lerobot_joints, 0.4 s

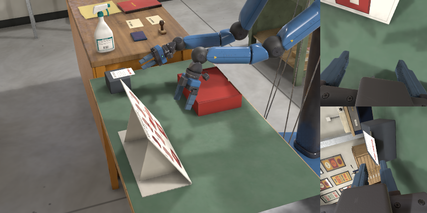R joints 25 20 68 54 -27 33, 720 -428 102, 95 -5 -30, -29 3 -96, 26. L joints -24 43 52 -13 -72 23, 718 -19 92, 44 4 -90, -3 -100 -6, 94. Torso joints 682. Base. Camera 1460 1325 1094, -35 -75 -55, -89 46 -6
{"right_j1.pos": 25.3, "right_j2.pos": 19.6, "right_j3.pos": 68.3, "right_j4.pos": 54.2, "right_j5.pos": -26.7, "right_j6.pos": 33.1, "right_grip.pos": 28, "left_j1.pos": -24.2, "left_j2.pos": 42.8, "left_j3.pos": 51.8, "left_j4.pos": -13.1, "left_j5.pos": -71.9, "left_j6.pos": 23.1, "left_grip.pos": 100, "t1.pos": 681.9, "forward.pos": 0.0, "left.pos": 0.0, "turn_left.pos": 0.0}

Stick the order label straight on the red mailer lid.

{"right_j1.pos": 25.2, "right_j2.pos": 19.3, "right_j3.pos": 69.9, "right_j4.pos": 52.2, "right_j5.pos": -27.4, "right_j6.pos": 35.3, "right_grip.pos": 28, "left_j1.pos": -24.2, "left_j2.pos": 42.7, "left_j3.pos": 53.0, "left_j4.pos": -13.0, "left_j5.pos": -73.0, "left_j6.pos": 22.9, "left_grip.pos": 100, "t1.pos": 664.2, "forward.pos": 0.0, "left.pos": -0.1, "turn_left.pos": 0.0}
